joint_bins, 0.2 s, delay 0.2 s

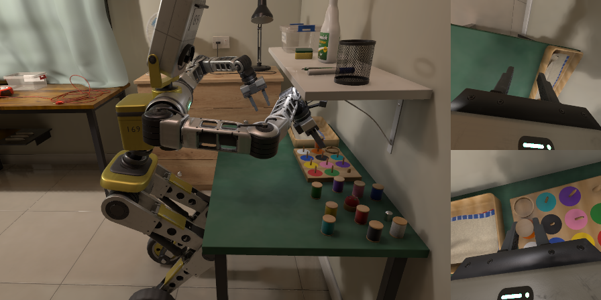R joints 84 14 -78 84 50 -87 68, 585 -21 777, 58 -1 -82, -2 -100 0, 29. L joints 134 75 -118 127 -91 79 -43, 408 294 830, 42 -3 -91, 90 -6 42, 49. Torso joints 172. Base. Camera 246 -1012 1212, -1 91 -42, 100 0 -3

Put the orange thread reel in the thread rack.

126 128 127 128 127 129 129 0 128 128 128 128 128 128 128 114 128 128 128 128
